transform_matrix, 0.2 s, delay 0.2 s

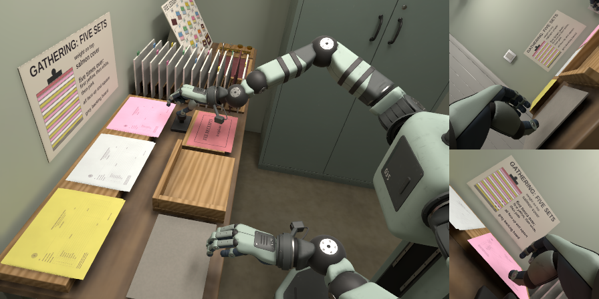R 733 -218 85, 65 0 -76, 76 1 65, 16, tips 13 19 105, 13 59 105, 5 36 63, -8 34 56. L 515 236 73, 69 0 -73, -73 0 -69, 24, tips 13 -21 104, 18 -58 105, 3 -58 105, -10 -58 102. Base. Camera 513 591 610, 4 -78 -63, -98 -14 11
right matrix: -0.008 0.763 0.647 0.733 1.000 0.009 0.001 -0.218 -0.004 0.647 -0.763 0.085; gripper: 0.016; thumb: 0.013 0.019 0.105; index: 0.013 0.059 0.105; middle: 0.005 0.036 0.063; ring: -0.008 0.034 0.056
left matrix: 0.001 -0.726 0.688 0.515 -1.000 -0.002 0.000 0.236 0.002 -0.688 -0.726 0.073; gripper: 0.024; thumb: 0.013 -0.021 0.104; index: 0.018 -0.058 0.105; middle: 0.003 -0.058 0.105; ring: -0.010 -0.058 0.102
base: 0.000 0.000 0.000

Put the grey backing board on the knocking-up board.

right matrix: -0.008 0.763 0.646 0.733 1.000 0.009 0.001 -0.218 -0.005 0.646 -0.763 0.084; thumb: 0.012 0.019 0.105; middle: 0.005 0.037 0.062
left matrix: 0.003 -0.802 0.597 0.527 -1.000 -0.002 0.003 0.239 -0.001 -0.597 -0.802 0.041; middle: 0.004 -0.058 0.105
